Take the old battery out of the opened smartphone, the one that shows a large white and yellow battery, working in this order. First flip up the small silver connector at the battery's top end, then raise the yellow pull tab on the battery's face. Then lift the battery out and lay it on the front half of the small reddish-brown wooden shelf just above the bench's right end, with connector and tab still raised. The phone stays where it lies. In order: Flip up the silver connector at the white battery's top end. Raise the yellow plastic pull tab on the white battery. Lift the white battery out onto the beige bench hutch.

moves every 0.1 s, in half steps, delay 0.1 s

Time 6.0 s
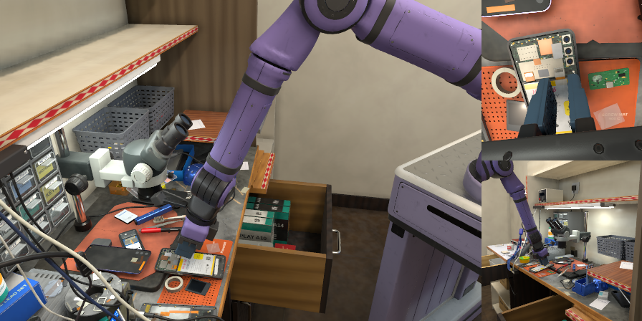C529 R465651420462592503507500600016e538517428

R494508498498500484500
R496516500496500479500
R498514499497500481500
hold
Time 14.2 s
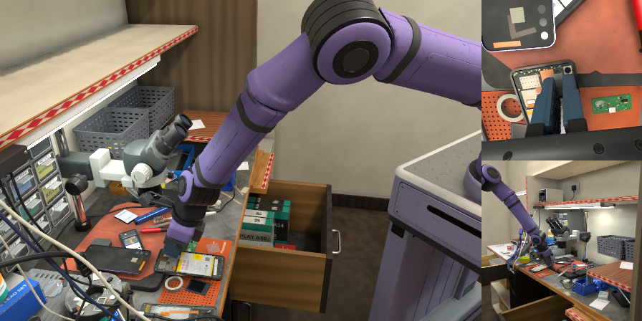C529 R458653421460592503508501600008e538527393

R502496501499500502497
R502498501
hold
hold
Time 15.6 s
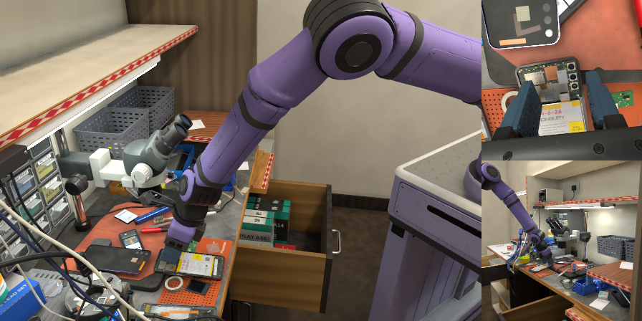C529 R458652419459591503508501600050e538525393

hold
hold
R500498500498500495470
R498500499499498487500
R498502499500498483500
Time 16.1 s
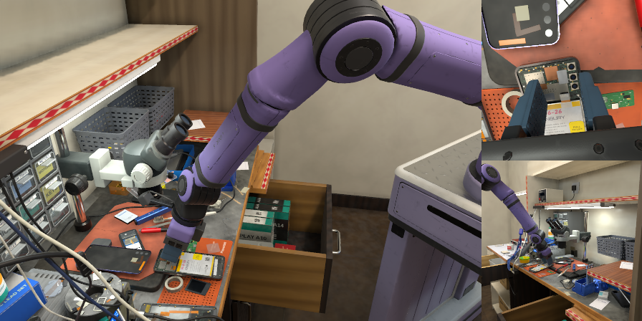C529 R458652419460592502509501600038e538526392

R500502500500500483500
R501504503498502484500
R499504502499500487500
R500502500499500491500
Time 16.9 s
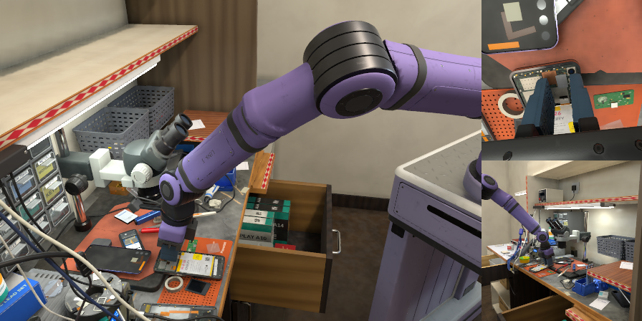C529 R457654420477597502508500600020e538536383

R502498501
R502498501500500500497
R500500500
R500500500500500500497
hold
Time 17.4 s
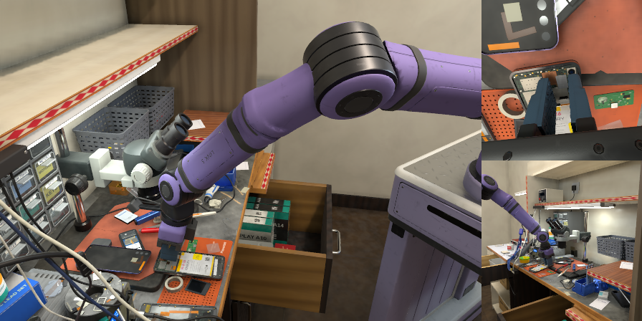C529 R457654420477597502508500600017e538537383

R502498501499500502497
hold
R503496499500500500497
R503496499
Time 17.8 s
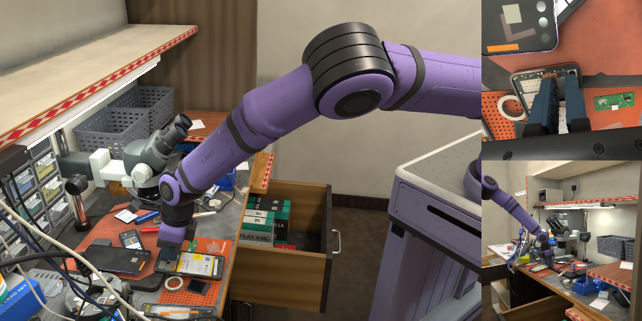C529 R457655420477597501508501600011e537537384

hold
hold
R503496499500500506500
R503494499501500513500
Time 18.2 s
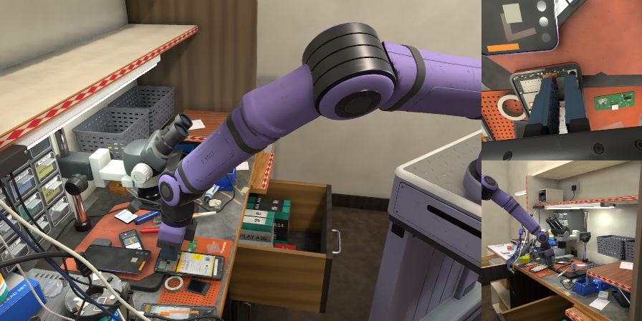C529 R457655420476597501508501600010e538537383

R502494501501500518500e500466526
R504494500502500522500
R504494502502500522500
R504496500502500520500
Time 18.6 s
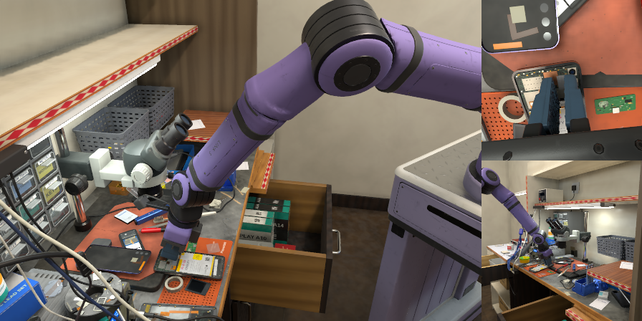C529 R457654420462593502508501600010e538530389

R504496500502500516500e497472559
R506496500501500513500e502494505
R506498496500500511500e505512457
R503496499500500511500e508522434
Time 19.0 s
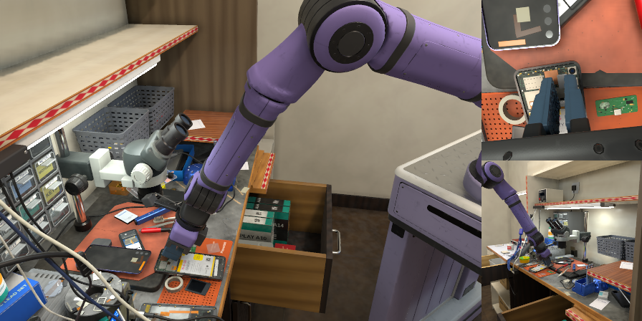C529 R458653419452588504508500600010e537524399

R503496499502498516500e511536414
R503494499502500520500e517546401
R503492499503500525500e518554404
R503492499503500525500e520556415
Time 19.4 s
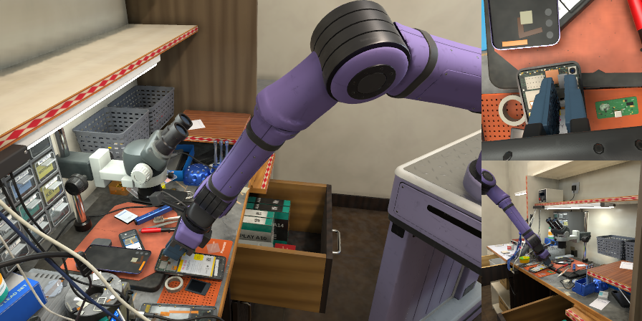C529 R458653420442581505509501600010e540530382

R503492499503500525500e520558424
R503492497502500527500
R505492498503500529500
R505492498504498532500
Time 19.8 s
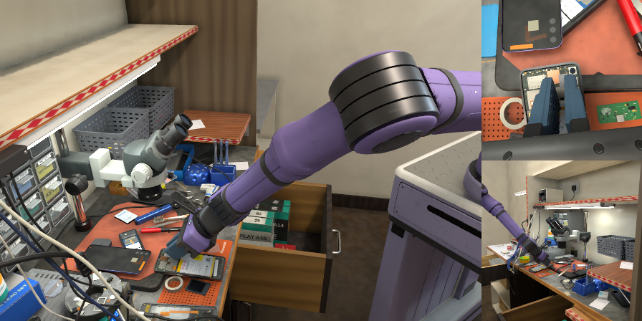C529 R459652420427568506509501600010e544542366

R507494499503498534500
R507494499503500536500
R507494499504500538500
R507494499504500538500
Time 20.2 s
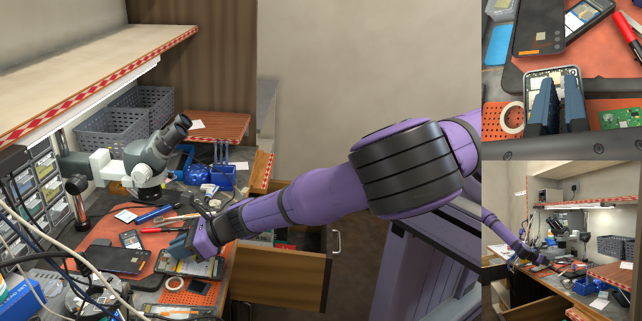C529 R460651419412548507508500600010e550558353

R507494499503500534500
R507496499502500527500
R506498500501500520500
R504498500500500515500
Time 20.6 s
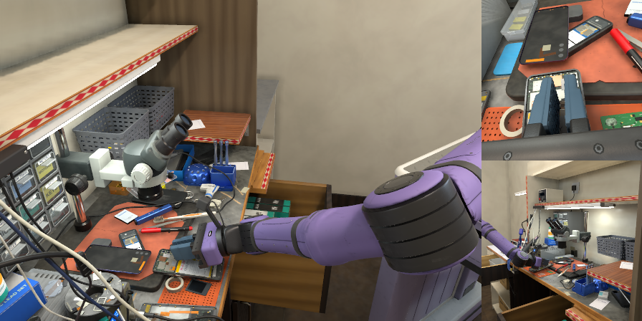C529 R461651419404527508508500600010e554574347

hold
R503498499501500503500
hold
hold
R506496500500500500518
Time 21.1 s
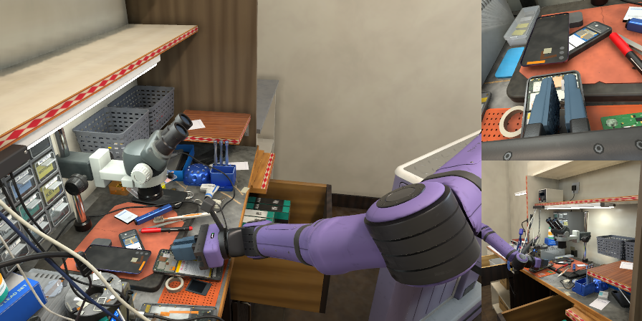C529 R461651419403522508508500600010e556577346

R515494500
R526494500499498502500
R536496502497496501500
R543502507495494502500
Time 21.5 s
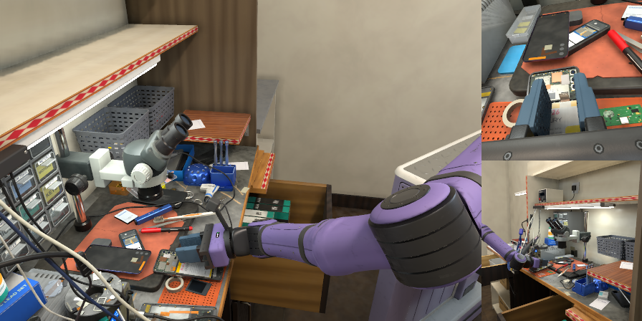C529 R465650419403522507507501600028e557577345

R545506507495492502500e499510502
R538508507e499512502
R524508505499496502500e502512501
R512504503e500508500
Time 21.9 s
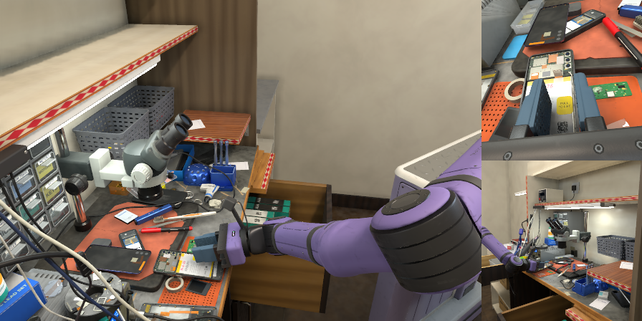C529 R473652421402521502503503600028e557579345

hold
hold
hold
R488494497502504490493
R474492494504508480500
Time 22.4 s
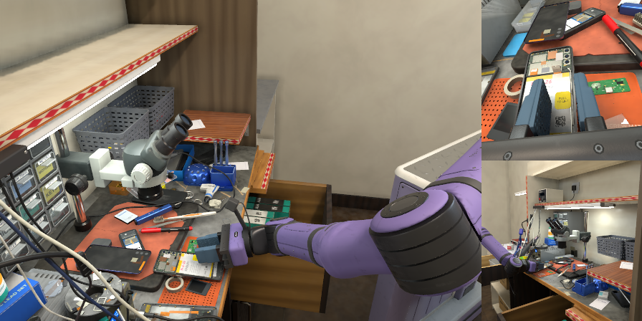C529 R474652421402521501502504600028e557580345

R464490492502510473500
R461494495501508466500
R464496498498506462500
R469498502496502462500
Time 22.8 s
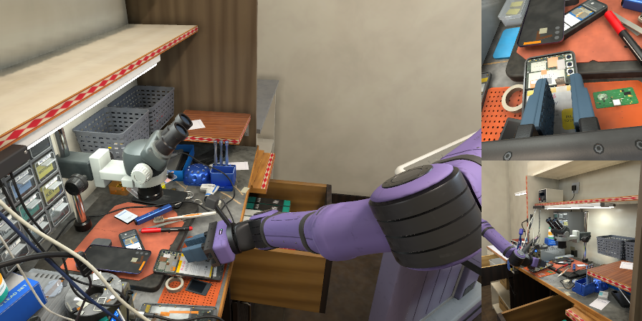C529 R468651419407536507508501600021e555568346

R475500503496500462500
R481502503496500462500
R487502501497500464500
R490502503498500469500e470422579
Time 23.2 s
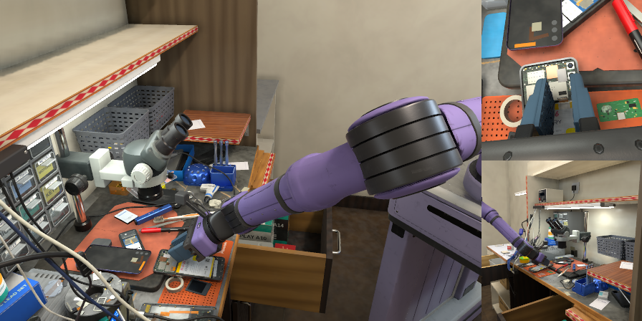C529 R460652419423563507509500600021e548550357

R495502502497500475500e476438570
R497500501497500481500
R501498498
R502496501
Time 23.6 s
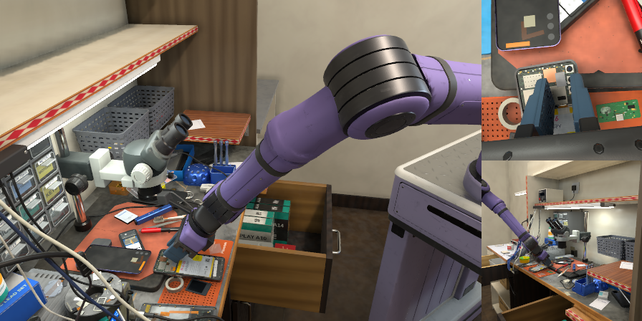C529 R458653419436577506509500600021e543538371

hold
hold
R503498497500500500497
R502498494
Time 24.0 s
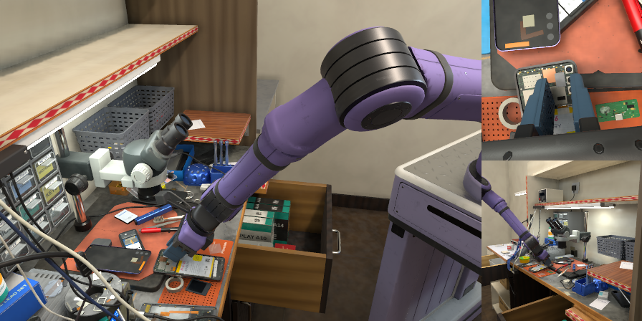C529 R458653420437577506509500600021e542537372

R502496496
R503496499500500500497
hold
R502498501500500500497
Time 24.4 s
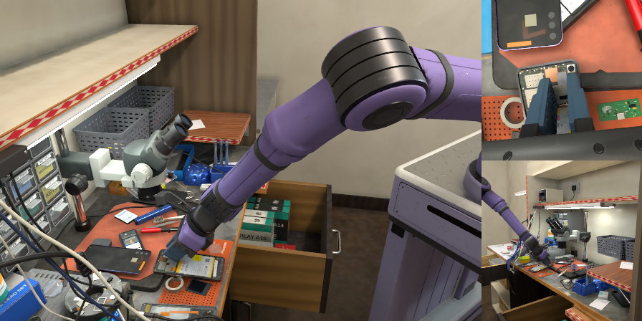C529 R459653419437578506509500600015e542536372

hold
R502498501500500500497
hold
R503496499
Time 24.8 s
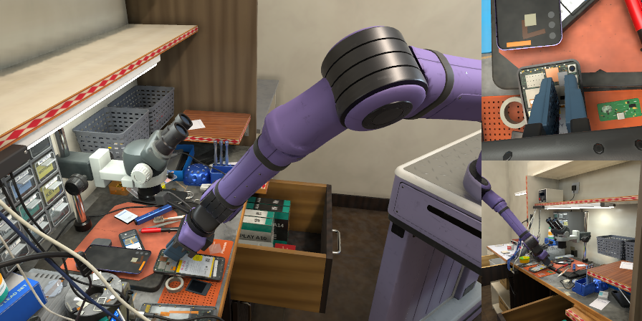C529 R459653419437578506509500600010e542536372

hold
R501496498500500500497
R503498499500500504500
R504496502501500513500
R504496500502500520500
R504494500504500528500
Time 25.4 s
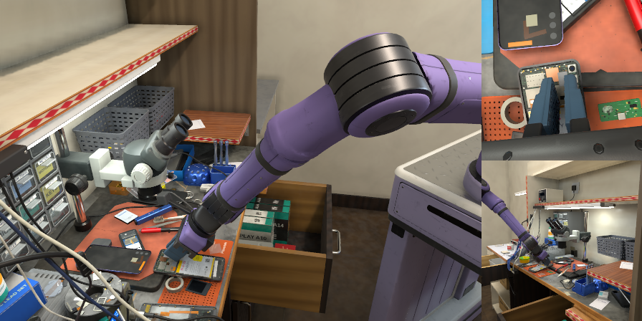C529 R459653419435576506509500600010e543539368

R506494500504500532500
R506494500503500536500
R506494500505500536500
R508496501505500536500
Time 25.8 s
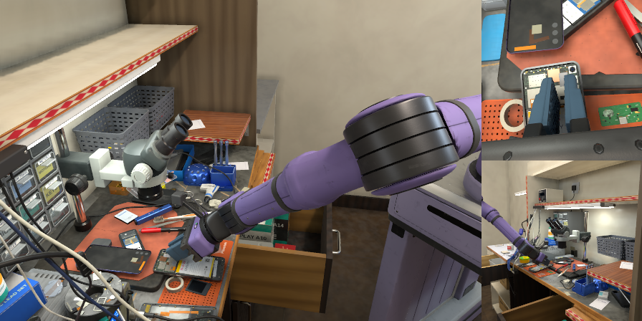C529 R459652419419558507510501600010e549554355

R507496499502498531500
R506496500503498525500
R504498502502500516500
hold
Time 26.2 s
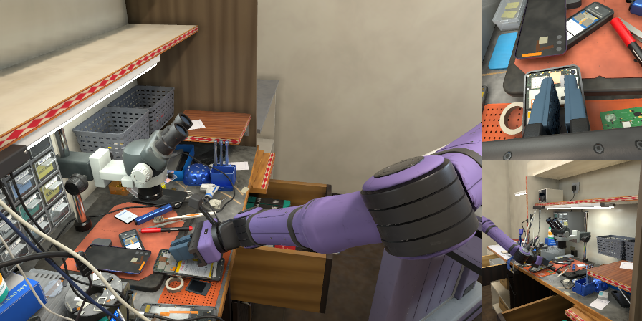C529 R460651419408538508509500600010e554570347

hold
R506496500500500504517
R513494501501500509500
R526494500499498513500
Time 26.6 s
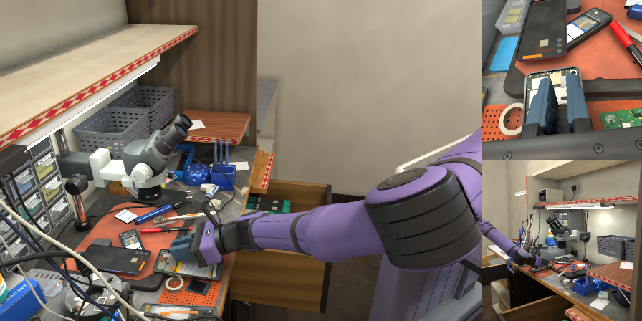C529 R461651419407535508509500600024e555572346

R539494501498496516500
R548500504498494516500
R549506507498492514500e509532495
R538508507
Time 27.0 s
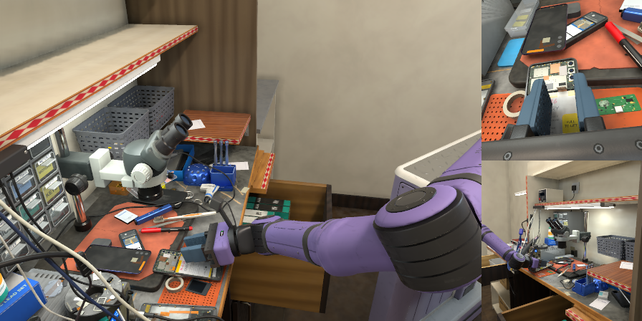C529 R468651420403525506507502600027e558578344

R524508505
R513506501500498500500
hold
hold
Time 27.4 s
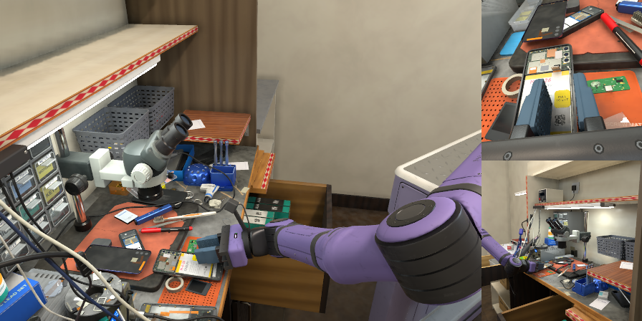C529 R474653421402521503504503600027e559582343

hold
R502498501498502499500
R500500500
R500500500500502500500
R502500501
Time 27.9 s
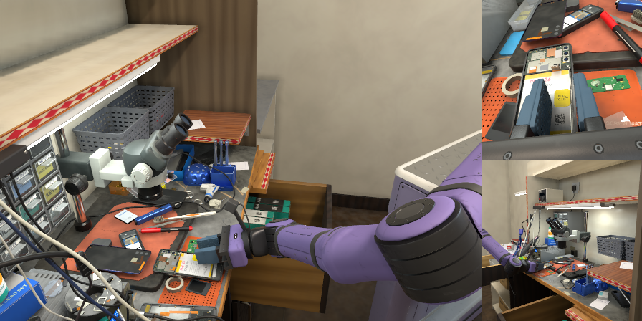C529 R474653421402522503504503600027e559581344

hold
hold
R502500501500500500496
hold
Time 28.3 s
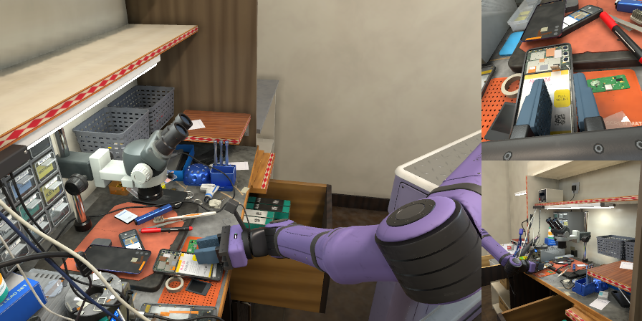C529 R474653421402522504505503600027e559582343

hold
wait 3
R502498501497500501500
R502498501494500500500
R501496503489498500500
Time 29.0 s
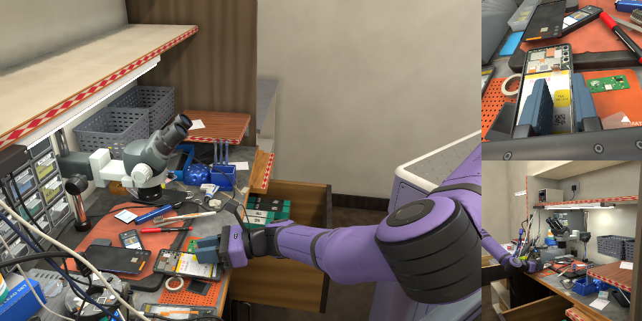C529 R474653421402521504505504600024e559582344

R501496503486498498500
R500498504480496490500
R500498504478496485500
R500496504487498490500
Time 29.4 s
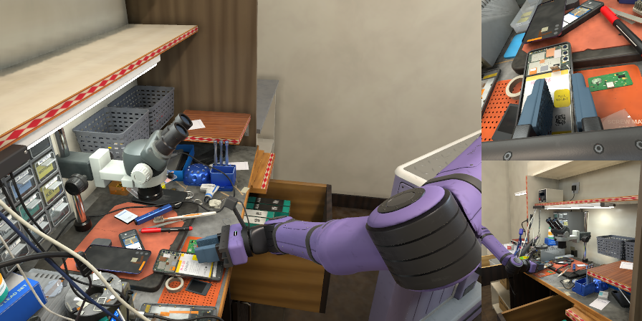C529 R474653421403525500503515599023e555578347

R501496503495498496500
hold
R503498499
R503498499
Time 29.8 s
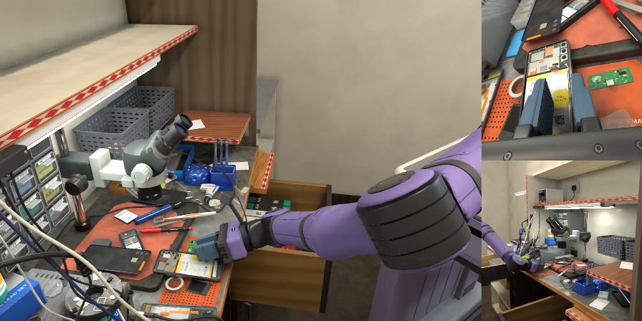C529 R474653422404529496503521598023e553574349

hold
R502494501506502502504
R503492497516502509500
R504492495523504514500
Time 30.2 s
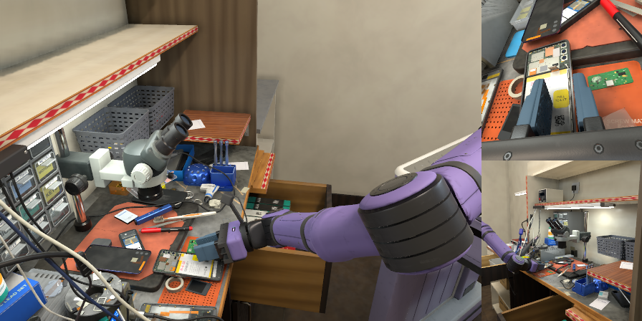C529 R474653421404528498503518598027e554575348

R503496497523504514500
R502498496518504509500
R503500499
hold
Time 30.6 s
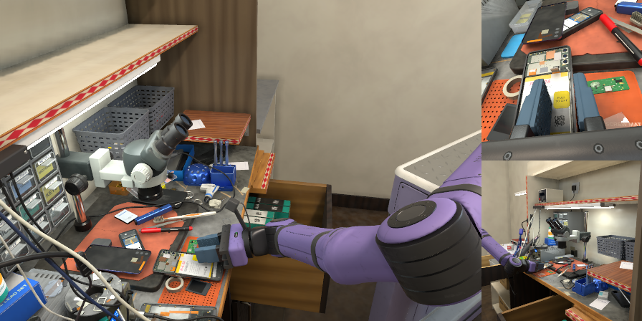C529 R474652421402520504505504600027e559582343

hold
hold
R501502498502498501500
R501506498
hold
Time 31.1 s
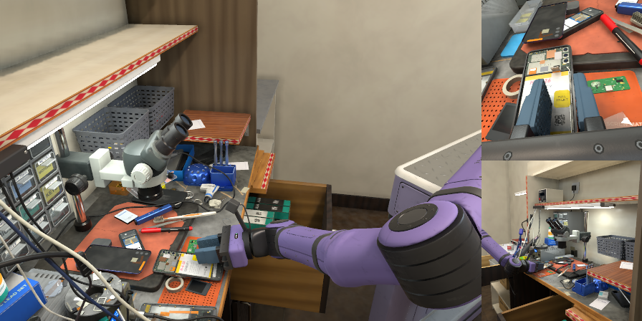C529 R474653421402520504504503600027e560583343

hold
R502500501500500500496
hold
hold
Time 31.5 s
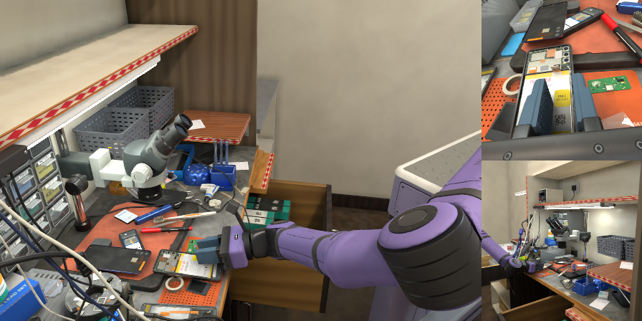C529 R474653421402520503504503600024e560583343

hold
R502500501496498498500
R502498501494498500500
R501498503490498498500
R501498503485498494500
R500496504481496488500
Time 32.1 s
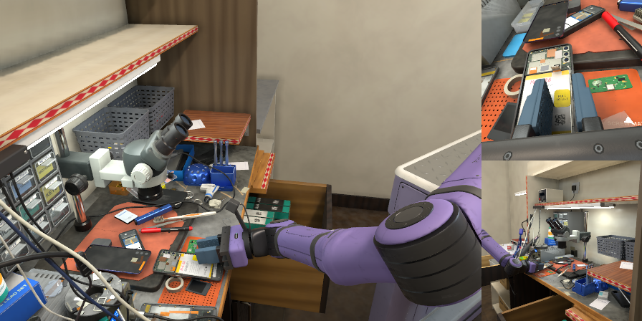C529 R474653421402520501503507600024e558582344

R500496504480496485500e472456527
R500498504485498489500e479468520
Re493488508
hold
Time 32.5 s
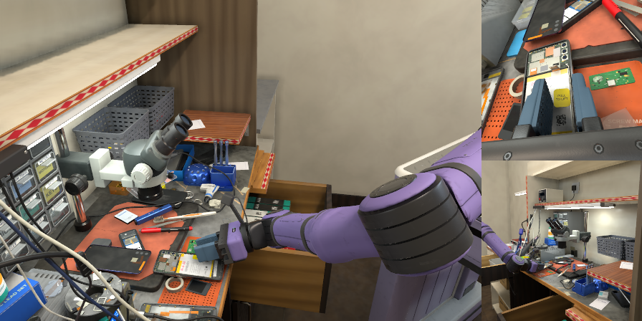C529 R474653421404528496502519598024e554575348

hold
R502498501500500500503
hold
R501496498507500503500
